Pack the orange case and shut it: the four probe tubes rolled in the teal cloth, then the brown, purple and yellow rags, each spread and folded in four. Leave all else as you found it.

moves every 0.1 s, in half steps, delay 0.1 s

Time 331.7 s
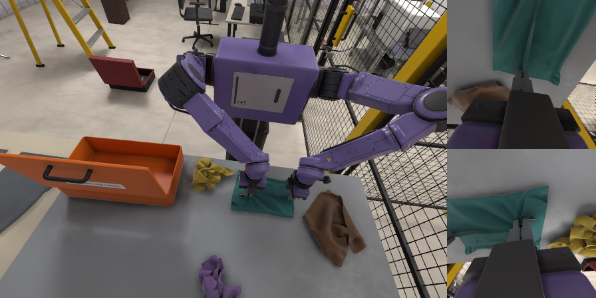C552 R535692344500600500400500505006e480575356 L579693341500600500513500599002e640581349

R502506514 L501510507
R504508520e512502499 L501514507500502500500
R506512525e514504498 L501516507
R507516526e516504499 L500520504
R506518525e522506500 L501520503
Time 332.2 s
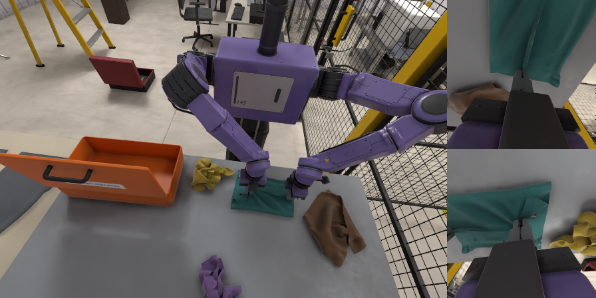C552 R536694348500600500400500505006e482575356 L579695342500600500514500599002e639582348

R504520520e521508499 L500520500
R504522515e517510497 L498520499
R502524510e515514496 L498518499
R502520505e512512497 L499514497
R500514504e508510497 L501510498
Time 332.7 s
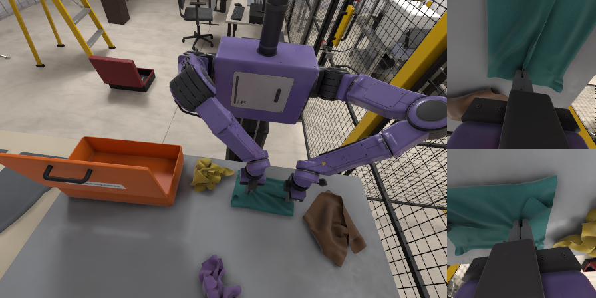C552 R537700351500600500400500505006e487578355 L579700342500600500514500599002e637585346

R499508502e505506498
R499504502e503504499
Re500502500
L500500500
hold
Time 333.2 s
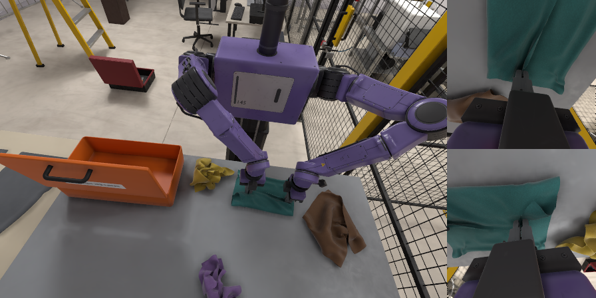C552 R537701352500600500400500505006e487578355 L579701342500600500514500599002e637586346

hold
R499500502499502502512 L500500504498500499512
L501500507
R501500503 L501500507
R501498503
R499492502500498500500 L499498502
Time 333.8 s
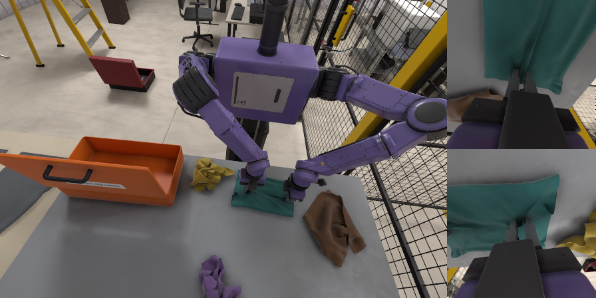C552 R537701352499600500400499506018e488578355 L579701343500600500514500599014e637586346

R499482502500496500505 L499496502
R498466504500492500500 L501492503
R497454507500486500500e474476507 L501488503500500500503
R497458512500476500500 L500482504
R495470515500468500500 L500478504
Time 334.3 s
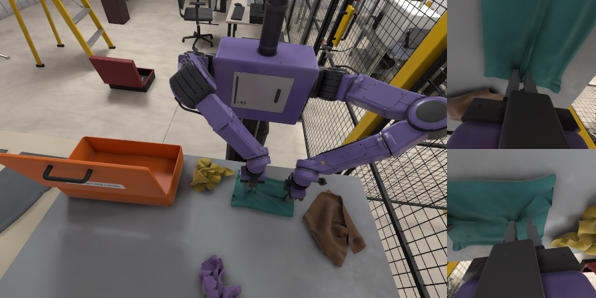C552 R537694353500600499400500499023e484573357 L579700343500600500514500599017e638584347

R494484517500464500500 L502478505e514490511
R494490517502462501503 L503478508
R496492518502462501500 L502480510503500499500
R496492518500462500500e483504498 L503480512504500500505
R494492517500462500500 L504482515504500500500
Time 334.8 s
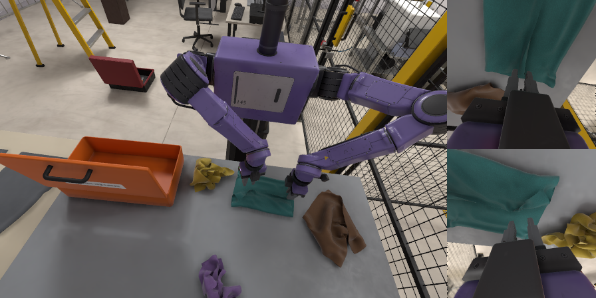C552 R536691357499600500404499471026e481572357 L580695345500600500514500599017e640582349

R494492517500462500500 L505484518504500500503
R494492517500462500500 L506488521505500498500
R494492517500464500500 L507490523507500499500
R496492518502464501500 L507492523507500499500
R496494518500462500500e486506497 L507494523507500499504
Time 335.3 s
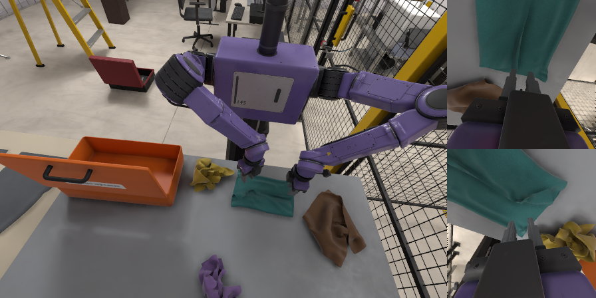C552 R535689360500600499416500446026e478572357 L581692349501600504514496599023e642580351

R496498518500462500500 L507496523507500499500
R494502517500462500503 L506498525507500499500
R496504518500462500500 L504500524505500498500
R497506521500462500500 L504500524505500498500e505504503
R497508521500462500500 L507502523
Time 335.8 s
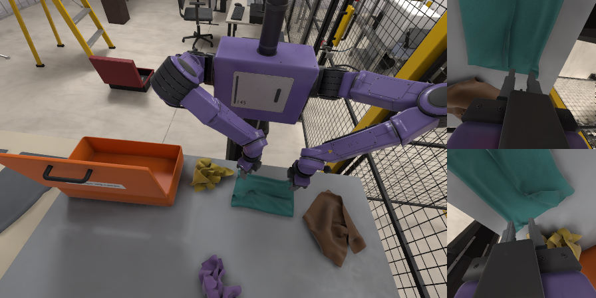C552 R534689365500600500438500422029e476574357 L582691355501600509514490599027e643579352

R496508518500462500500 L506504525
R496506518502464501500e495512496 L505506522503500499500
R495506520502464501500e494512495 L505508522
R495506520500462500500e494512495 L505508522503500499500
R496508518500462500500 L505508522503500499503
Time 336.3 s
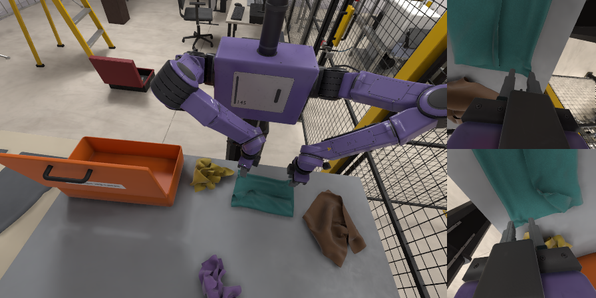C552 R533690369500600500460500408029e475576356 L583692359502599512514488598027e644580352

R497506516500468500500 L504506520
R497504514500474500500 L503506517502500501500
R497504510500482500500 L501504512
R499502506500488500500 L501504507
R499502502
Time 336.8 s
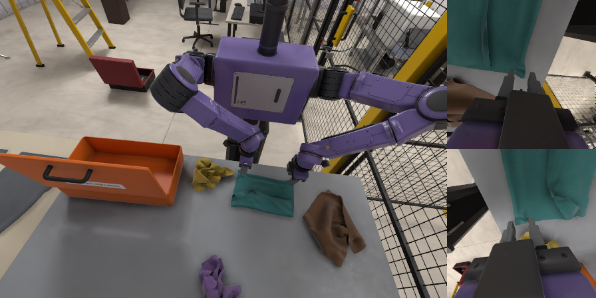C552 R532692372500600500483500401029e475577355 L584693363502599513514487598030e644581352

hold
hold
hold
R500502500
R499504502 L502504501498500499500
R499510502 L501508503496500500500
